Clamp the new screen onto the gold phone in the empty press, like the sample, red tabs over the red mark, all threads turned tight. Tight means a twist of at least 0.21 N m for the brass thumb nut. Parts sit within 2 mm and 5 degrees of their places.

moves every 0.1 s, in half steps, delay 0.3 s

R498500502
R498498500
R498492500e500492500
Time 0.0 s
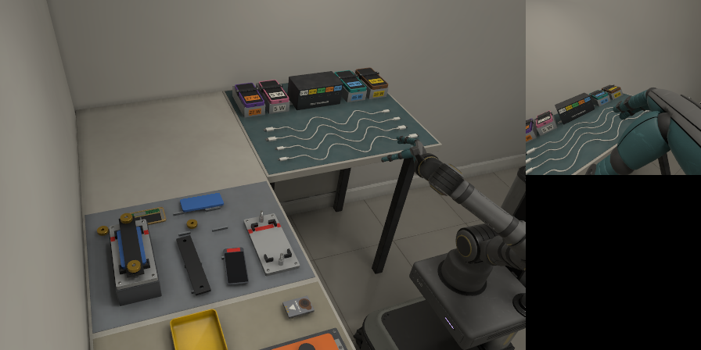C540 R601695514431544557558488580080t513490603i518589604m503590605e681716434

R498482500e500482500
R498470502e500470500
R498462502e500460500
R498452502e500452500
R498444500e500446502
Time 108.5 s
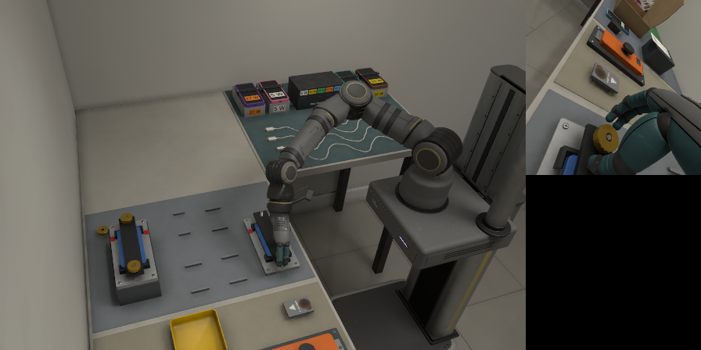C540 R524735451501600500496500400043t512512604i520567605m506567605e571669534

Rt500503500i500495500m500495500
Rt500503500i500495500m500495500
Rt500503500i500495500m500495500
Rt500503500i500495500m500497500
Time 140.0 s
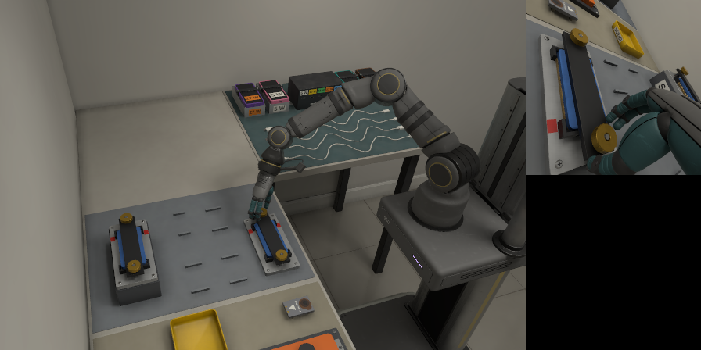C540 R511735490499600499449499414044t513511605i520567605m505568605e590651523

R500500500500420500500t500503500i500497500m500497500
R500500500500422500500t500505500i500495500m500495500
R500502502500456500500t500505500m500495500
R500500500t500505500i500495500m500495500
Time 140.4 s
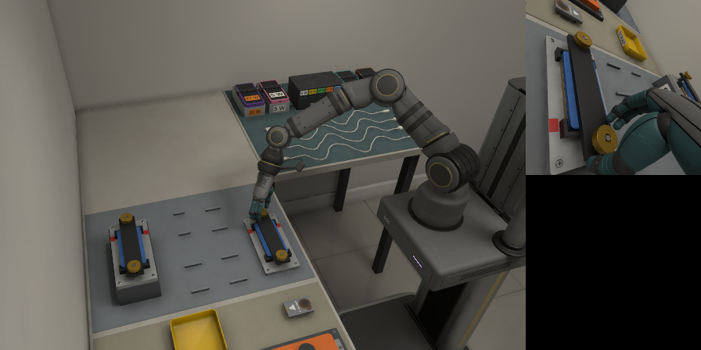C540 R511735490500600499474499403041t513512605i520566605m505566605e587655523

Rt500504500i500495500m500495500
Rt500504500i500495500m500495500
Rt500504500i500495500m500495500
Rt500505500i500495500m500495500
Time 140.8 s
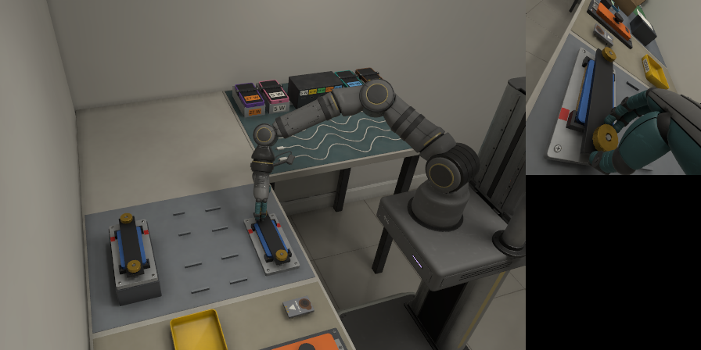C540 R511735490500600499486499401031t513517605i520560605m505561605e584659522

Rt500502500i500501500m500497500
Rt501514496i499493498m500494497
Rt503528489i498486495m500487494
Rt505537482i498480493m499482491
R500498500500506500500
R500498498500540500500t505536482i497479492m499481491
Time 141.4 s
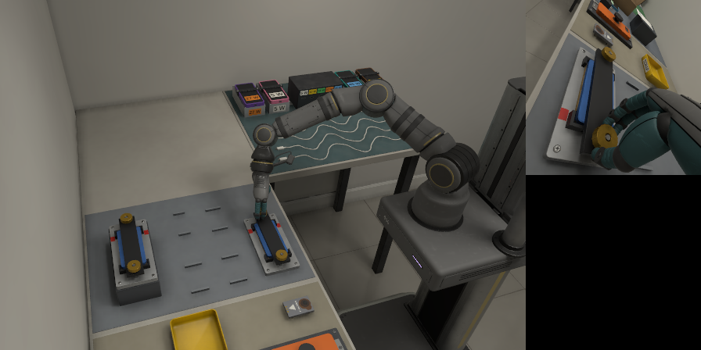C540 R511736490500600499486499401022t512521604i520557605m505556605e584659522

R500498498500580500500
R502498498500612498500
R502498498500624498500
R502498498500626498500
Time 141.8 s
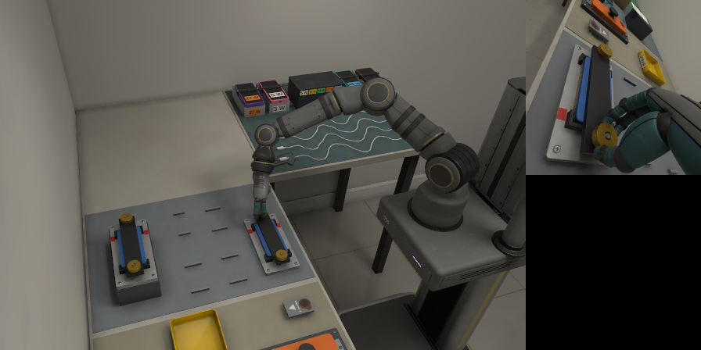C540 R510736490499600499460499409020t510522604i522556605m506555604e587656523

R502500498500624500500t510536482
R502500498500610500500
R502500498500594500500
R502500496500582500500
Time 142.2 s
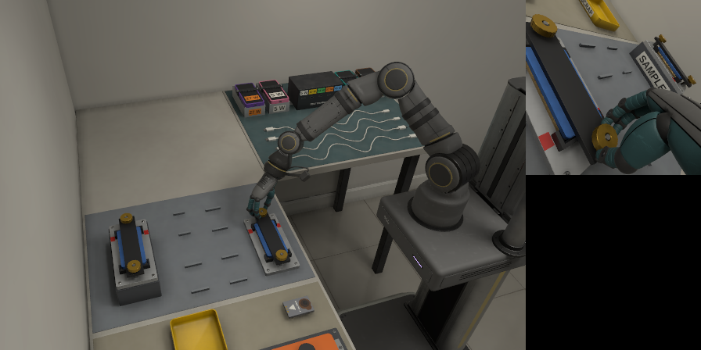C540 R511736490500600499413500451020t508522604i522555605m506555604e593640514

R502500496500576500500t511537482m498482492
R502500496500570500500
R502500498500566500500
R500500498500566500500
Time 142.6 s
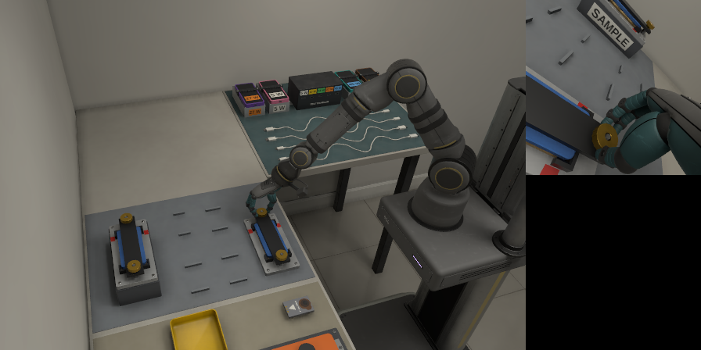C540 R511736490500600499400500501020t509522604i522555605m505555604e591632492

R500502498500572498500e501554315
R498500496500582500500t509536481i495478491m501485493e506586306
R498498496502592500500
R496496496502604500500
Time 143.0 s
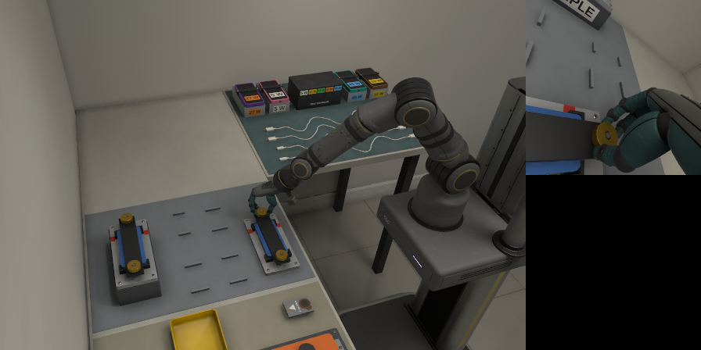C540 R511736490501600498408501540019t513523604i522556605m503553604e590635465

R493496495502614500500t502536482m502488494
R491496495502622500500
R491496495504620502500
R492496497504598500500
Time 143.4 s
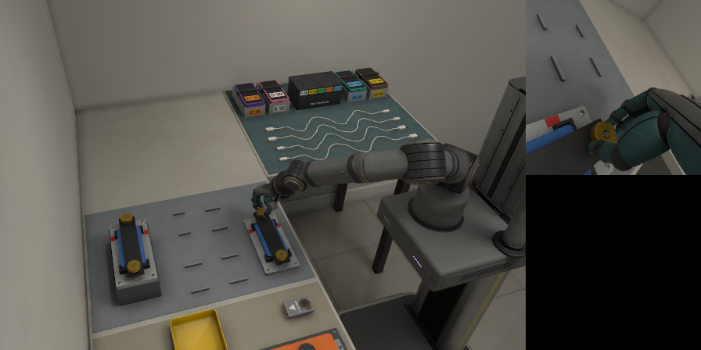C540 R512736490501600498446503584018t520522604i517557605m503550604e591656437

R492496499502572500500t502536482i500478492
R492496501500552500500
R492496501500546502500
R492498501500544502500m499484492
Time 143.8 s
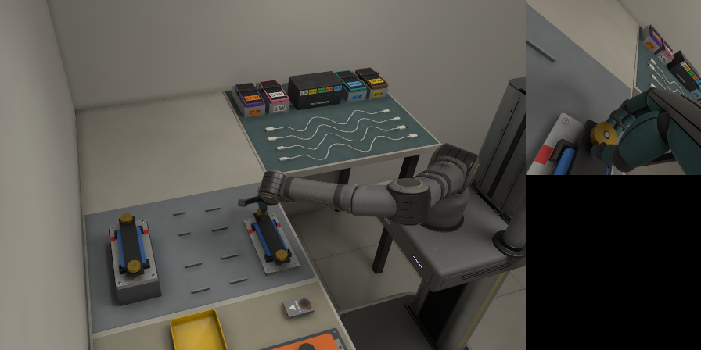C540 R512736490501600499503501600020t514523604i519557605m506554605e585672436

R494496501500544502500
R494496503500544500500
R494496503500546500500t512535483i494479492m497482492
R496496502500546500500
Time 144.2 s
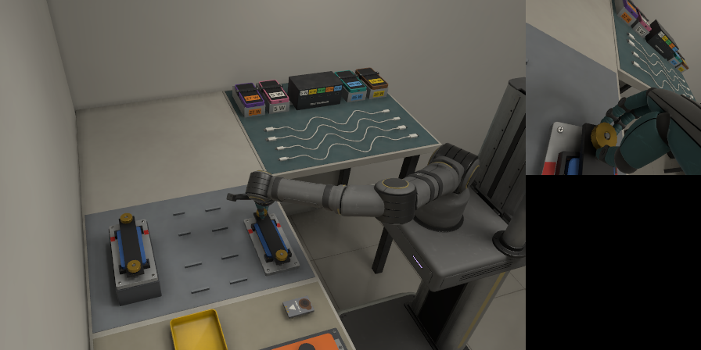C540 R512736490500600499530501595019t508524603i523555605m507555605e580675440

R496496502498542500500t515535482m497482491
R498496502498528500500
hold
R498496502500506500500
